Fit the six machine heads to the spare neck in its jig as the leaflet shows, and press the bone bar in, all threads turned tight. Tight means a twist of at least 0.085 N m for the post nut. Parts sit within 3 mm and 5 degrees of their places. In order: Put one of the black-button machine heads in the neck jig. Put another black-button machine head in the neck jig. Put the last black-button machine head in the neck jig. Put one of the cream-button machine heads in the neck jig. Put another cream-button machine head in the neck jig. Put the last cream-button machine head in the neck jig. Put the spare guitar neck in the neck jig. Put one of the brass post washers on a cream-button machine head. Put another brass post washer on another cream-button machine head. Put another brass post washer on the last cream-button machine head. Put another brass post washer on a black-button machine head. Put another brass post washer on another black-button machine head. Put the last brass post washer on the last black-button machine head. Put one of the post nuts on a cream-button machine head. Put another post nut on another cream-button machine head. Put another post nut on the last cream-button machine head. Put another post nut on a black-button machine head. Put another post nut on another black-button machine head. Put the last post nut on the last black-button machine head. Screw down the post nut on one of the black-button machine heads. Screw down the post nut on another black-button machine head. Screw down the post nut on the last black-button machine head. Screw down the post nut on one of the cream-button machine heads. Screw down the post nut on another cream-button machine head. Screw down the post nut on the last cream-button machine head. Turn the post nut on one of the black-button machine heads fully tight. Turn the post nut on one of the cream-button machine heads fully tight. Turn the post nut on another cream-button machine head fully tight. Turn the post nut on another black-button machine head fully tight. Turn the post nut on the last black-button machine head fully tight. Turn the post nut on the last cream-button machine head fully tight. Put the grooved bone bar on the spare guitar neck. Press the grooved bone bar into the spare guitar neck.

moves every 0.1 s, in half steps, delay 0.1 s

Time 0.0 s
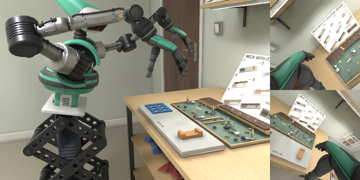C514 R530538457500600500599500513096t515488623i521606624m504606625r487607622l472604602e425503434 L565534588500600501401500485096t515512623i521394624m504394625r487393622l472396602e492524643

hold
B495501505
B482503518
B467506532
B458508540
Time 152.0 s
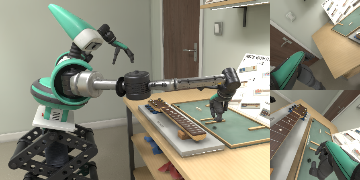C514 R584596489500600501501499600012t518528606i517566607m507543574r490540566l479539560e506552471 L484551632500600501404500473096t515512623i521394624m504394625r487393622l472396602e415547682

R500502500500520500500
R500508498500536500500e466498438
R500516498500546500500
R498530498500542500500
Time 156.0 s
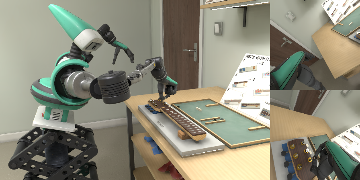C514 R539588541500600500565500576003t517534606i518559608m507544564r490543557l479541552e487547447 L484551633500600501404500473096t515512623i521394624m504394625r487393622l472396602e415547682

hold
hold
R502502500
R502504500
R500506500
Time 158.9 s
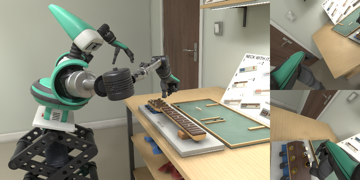C514 R545587547500600500542500591012t517528606i517566608m507544574r490541566l479538559e494545453 L484551632500600501404501473096t515512623i521394624m504394625r487393622l472396602e415548682

R565534568500410500500
R561538565500416500500
R547534553502432498500e553522604
R531524534502454498500
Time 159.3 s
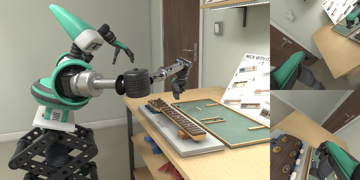C514 R556593559499600500491500600013t517527606i517566608m507544574r490540566l478539559e506549470 L484551633500600501404500473096t515512623i521394624m504394625r487393622l472396602e415548682

R516512518502474498500
R507504505
hold
hold
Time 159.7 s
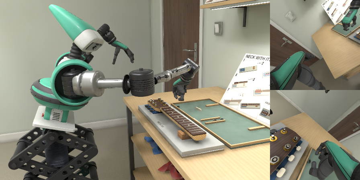C514 R559596562500600501475499597013t517527606i517566608m507544574r490540566l478539559e510551481 L484551632500600501404500473096t515512623i521394624m504394625r487393622l472396602e415548682

hold
R502504500
R502512498
R502524498
R500534498
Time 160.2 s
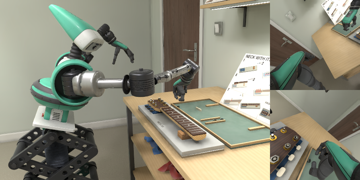C514 R559596562500600501475499597013t517527606i517566608m507544574r490540566l478539559e510552481 L484551633500600501404500473096t515512623i521394624m504394625r487393622l472396602e415548682

R500540498
R500540498t500503500i500497500
R500530500t500505500i501495500
R500518500i501495500
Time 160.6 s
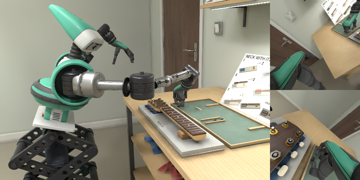C514 R559605562500600501475499597011t517529606i517565608m507544574r490540566l478539559e510556481 L484551633500600501404500473096t515512623i521394624m504394625r487393622l472396602e415548682

R500508500i501495500
Rt500502500i500495500
Ri500495500
Rt500499499i500499499
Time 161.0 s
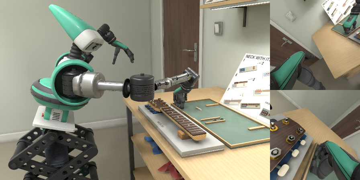C514 R559606562500600501475499597005t517532606i518560608m507544574r490540566l478539559e510556481 L484551633500600501404500473096t515512623i521394624m504394625r487393622l472396602e415548682

Rt501502498i501498498m500500498r500500498l501500498
Rm500500497r500500497
Rt500504499i500496499m500500497l501501497
R498498500m500500497r500500497
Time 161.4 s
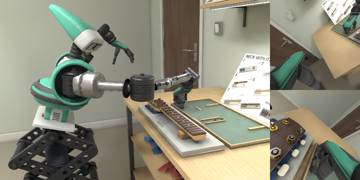C514 R559607562500600501475499597003t518533605i519559607m507544571r490540564l479539558e510557481 L484551633500600501404500473096t515512623i521394624m504394625r487393622l472396602e415548682

R498496500m500500497r500500497l501500498
R500492500i501496499m500500497r500500497l500500498
R500486500m500500497r500500497l500500498e500486500
R500478500
